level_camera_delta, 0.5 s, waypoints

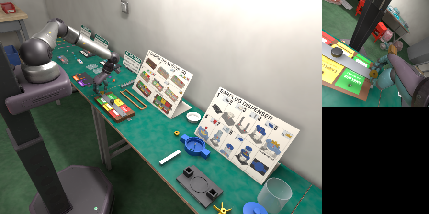R -349 827 1187, 0 100 0, -79 0 -62, 21, tips 15 28 124, 24 64 126, 6 64 125, -10 43 56, -22 42 51. Base. Camera 1683, 3 62 79, 100 -5 0

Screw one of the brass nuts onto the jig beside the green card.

R500500499500407500517t500492500i500509500m500509500r500499504l500498505 B500500500
